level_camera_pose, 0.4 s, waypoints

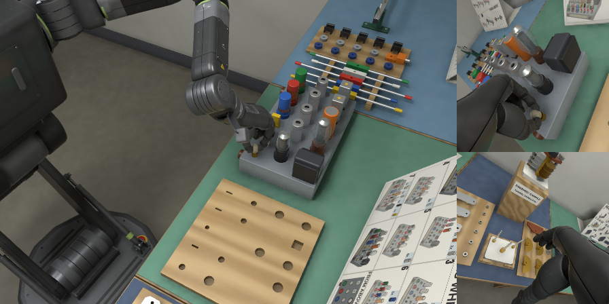R -328 560 99, 0 100 0, 72 0 -70, 96, tips 15 -12 123, 21 106 124, 4 106 125, -13 107 122, -28 104 102. L 60 735 627, 0 100 1, -89 0 -46, 2, tips 12 -34 124, 18 -57 126, 7 -44 72, -10 -41 64, -22 -41 58. Base. Camera 807, 0 77 64, 100 1 0
R418640275500600500572500430096t500500500i500500500m500500500r500500500l500500500 L515684407500600501411500454002t500500500i500500500m500500500r500500500l500500500 B500500500

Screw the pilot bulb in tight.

L515684407500600501411500454000t499486497i502513496r500500499
